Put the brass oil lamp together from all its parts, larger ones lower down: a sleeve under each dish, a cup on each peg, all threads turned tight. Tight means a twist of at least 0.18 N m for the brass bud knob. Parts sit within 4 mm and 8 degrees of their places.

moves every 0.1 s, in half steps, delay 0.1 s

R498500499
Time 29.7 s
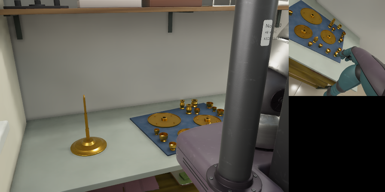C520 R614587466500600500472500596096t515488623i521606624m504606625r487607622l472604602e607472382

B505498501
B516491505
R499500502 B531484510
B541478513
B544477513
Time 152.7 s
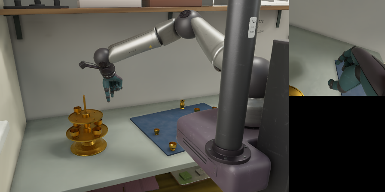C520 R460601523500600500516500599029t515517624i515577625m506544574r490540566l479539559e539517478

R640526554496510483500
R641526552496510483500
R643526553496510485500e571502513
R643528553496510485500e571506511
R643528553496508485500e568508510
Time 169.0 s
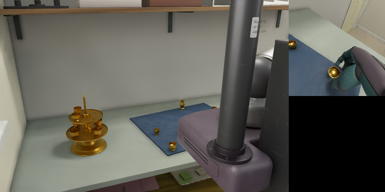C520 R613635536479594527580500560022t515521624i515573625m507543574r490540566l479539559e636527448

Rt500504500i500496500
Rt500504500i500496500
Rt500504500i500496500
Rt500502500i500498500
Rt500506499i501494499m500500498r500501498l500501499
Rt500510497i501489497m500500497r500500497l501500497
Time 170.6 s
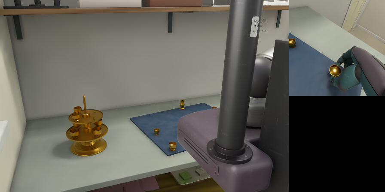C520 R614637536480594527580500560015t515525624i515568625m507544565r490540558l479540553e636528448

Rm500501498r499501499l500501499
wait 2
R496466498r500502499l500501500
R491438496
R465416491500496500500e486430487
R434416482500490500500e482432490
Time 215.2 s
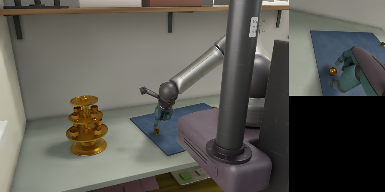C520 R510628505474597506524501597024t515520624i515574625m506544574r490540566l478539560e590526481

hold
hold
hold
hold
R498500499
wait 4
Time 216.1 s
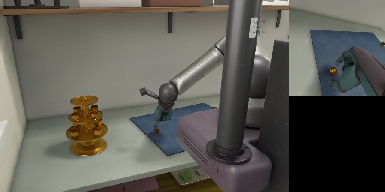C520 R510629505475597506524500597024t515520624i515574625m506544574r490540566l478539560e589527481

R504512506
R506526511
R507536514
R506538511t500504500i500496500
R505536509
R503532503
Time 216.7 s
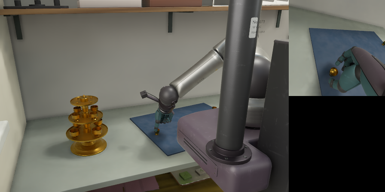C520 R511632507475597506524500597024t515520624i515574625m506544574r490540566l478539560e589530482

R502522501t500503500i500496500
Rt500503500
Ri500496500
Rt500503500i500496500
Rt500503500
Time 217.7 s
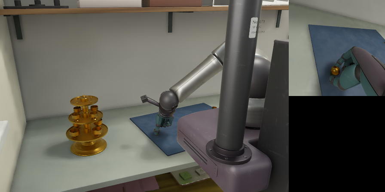C520 R511638508475597506524500597013t515526624i515565625m506543574r490540566l479539560e588533483

Rt501510498m500500497r500500497
Rt501510498i501490497m500500497r500500497l501500497
R500494500m500500497
R498470499m500500497r500500497
R494440498t501511498m500500497r500500497l500500498e508458491
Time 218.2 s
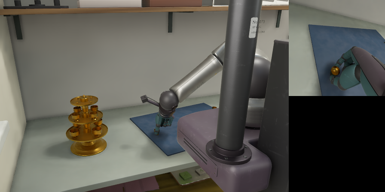C520 R511638508475597506524500597011t515528624i515563625m507544569r490540561l479539555e588533483

R478408495e501438487
R460392491m500500497r500501497l500500498
R434388487
R414394482m500500497l500501498
R400398479e434448497
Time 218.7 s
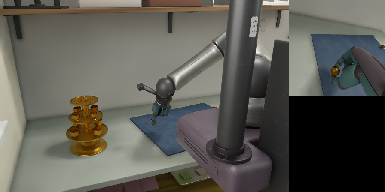C520 R508624508475597506524500597010t515528624i515564625m507544566r490540558l479539553e587522481

R394402478m500501498r499501499e429456498
R392402477e425464496
R392404477r500502499l500501500e422466494
R392404477e421468492
R390406476e419472491
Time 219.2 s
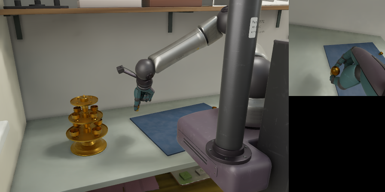C520 R486603504475597506524500597011t515528624i515564625m507545563r490541556l478541551e573513480

R386412477e413478490
R382418475e409484489
R379426473e399494487
R375436472
R371446470
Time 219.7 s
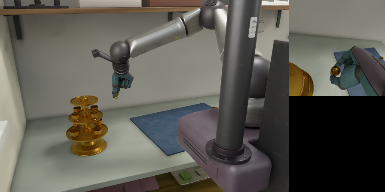C520 R466588500475597506524500597011t515528624i515564625m507545563r490542556l478541551e556509478

R367456470
R365470470
R369484469
R394506473
R424524480
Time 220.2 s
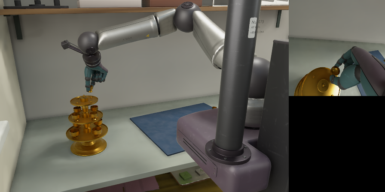C520 R441579495476597506524500597011t515528624i515564625m507545563r490542556l478541551e533511473

R457526488
R481516494501500503500
hold
R501500498
hold
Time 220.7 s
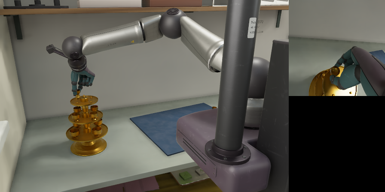C520 R428583492475597506524500597011t515528624i515564625m507545563r490542556l478541551e523516470

hold
R503506499e497510503
R503514497e496516505
R503520497
R503518497
R503512499
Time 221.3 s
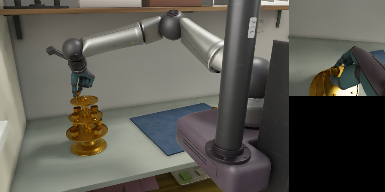C520 R428585492475597506524500597011t515528624i515564625m507545563r490542556l478541551e523517470

hold
hold
hold
hold
hold
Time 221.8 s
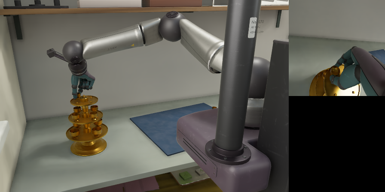C520 R428586492475597506524500597011t515528624i515564625m507545563r490542556l478541551e523518471

Rt501505499i501496499
R503498499t501500500i500499500
R503496499t500498500i500502500
Rt500496500i500504500
Rt500494500i500507500m500500502r500499502l500499501
R503490497m500499506r500497503l500499504
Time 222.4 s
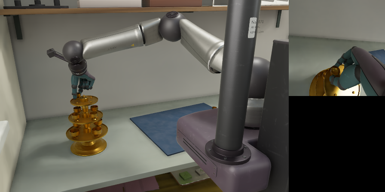C520 R428586492475597506524500597014t515526624i515566625m507545563r490542556l478541551e523518471

R504470500r500498506l500499503
R508450501t500499500m500500506r500499504l501499506
R529450513500502500500m500500506r500500503
R555464524499504497500t500499500i500502500r500500502l501499504
R588492538499506497500r500500502l500500502
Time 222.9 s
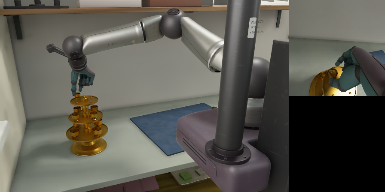C520 R428581492475597506524500597022t515521624i515572625m507544571r491540562l479539557e525515470

R611512550499506497500t500499500m499500502r500500502
R628526558499508497500t500499500r500500502e601490538
R635534561500508496500e607496535
R637536562500508496500r500500502
R637536562498508495500
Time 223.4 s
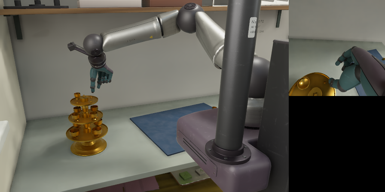C520 R448583502477597507528500596024t515520624i515574625m506544574r491540565l479539559e541512476

R639536562498508495500
R639536562497508497500
R639536562499508497500e608500508
R638536564499508497500e603504503
R638536564500508496500e600508500
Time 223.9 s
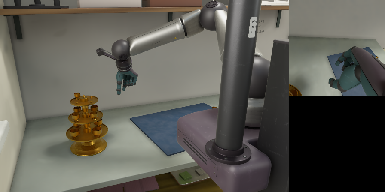C520 R471589513480598507533500595024t515520624i515574625m506544574r491540566l479539559e561510479

R639536562498508495500e596506496
R637536562498508495500e593508492
R637536562497508497500e590508489
R637538562500508496500e587510485
R637536562500508496500e583512484
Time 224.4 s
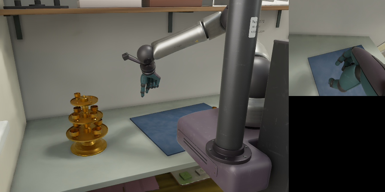C520 R500597527483598507538501593024t515520624i515574625m506544574r491540566l479539559e580512479

R637536562500508496500
R636536563499510497500
R636536563497510497500
R637538562497508497500e567522481
R637536562500508496500e563524481
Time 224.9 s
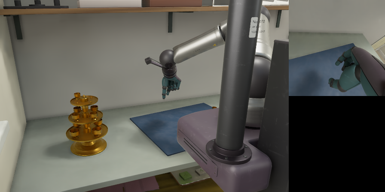C520 R526605539486599506543500590024t515520624i515574625m506544574r491540566l479539559e595514475

R639536562500508496500e560528482
R636536563500508496500e553528484
R636536563499508497500e548532486
R637536562499508497500e542534488
R637536562499508497500e540536489
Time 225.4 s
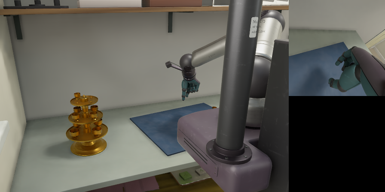C520 R552612552488599506548500588024t515520624i515574625m506544574r491540566l479539559e607519472

R637536562498508495500e534540493
R635536561498508495500
R635538561500510496500
R629542558500508496500
R607550549499508497500
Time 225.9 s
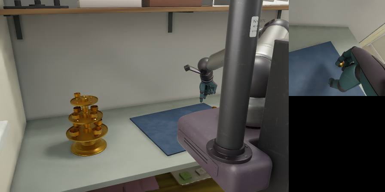C520 R578619564491599505552501585024t515520624i515574625m506544574r491540566l479539559e613526470

R583554536
R548544521
hold
hold
hold
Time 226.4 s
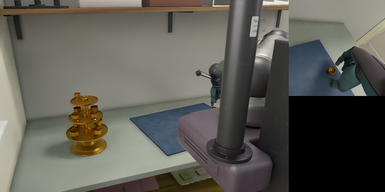C520 R594628571492600504555501583024t515520624i515574625m506544574r491540566l479539559e614535471

hold
R506518507
R510536511t500505500i500496500
R511550514e491550511
R507550509t500505500i500496500
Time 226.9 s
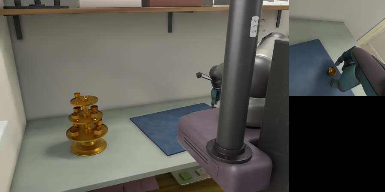C520 R595632572492600504555501583021t515522624i515572625m506544574r491540566l479539559e614537472

R504534506t500504500i500496500
R502518501t500504500i500496500
Rt500504500i500496500
Rt500504500i500496500
Rt500504500i500496500
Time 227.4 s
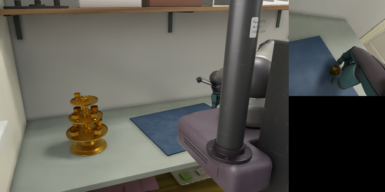C520 R596637574492600504555501583012t515528625i516567625m506544574r491540566l479539559e612543473

Rt500501500i500499500
Rt500505498i500495498m500500499r499500499l500500499
Rt501509497i501490497m500500497r500500497l500500497
Rt501511497i501489497l501500497
Rm500500497r500500497
Rm500500497r500500497l501501498
Rm500500497l500500498
R499492497m500500497r500500497l500500498
R497466497m500500497r500500497l500500498
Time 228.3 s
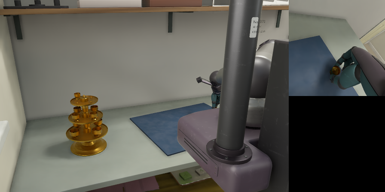C520 R596638574492600504555501583010t515530624i515565625m506544570r490540562l479540556e612543473

R490436493
R465414480500492500500m500500497r500501497l500501498
R435410465500482500500
R404422450500474500500m500500497l500501498
R383436438500468500500e503434484
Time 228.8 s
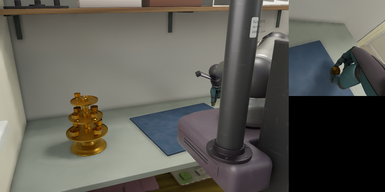C520 R593629573492600505554500584010t515530624i515565625m506544566r490540558l479540553e614535471

R373448432500466500500t500510497m500501498r499501499l500501499e498446488
R367454429500464500500e493452491
R365456428500464500500e487456494
R364458428500464500500r500502499e481458498
R365458428500464500500e478462501
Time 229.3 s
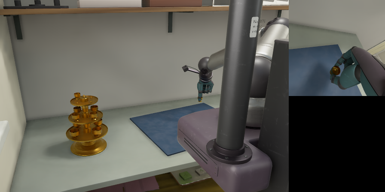C520 R569617560492600503533500594010t515530624i515565625m506545563r490541556l478542551e614523469

R365458428500464500500e474464504
R365458428500464500500e469468506
R365458428500464500500e464466508
R365458428500466500500e460472511
R365458428499466502500e458474512
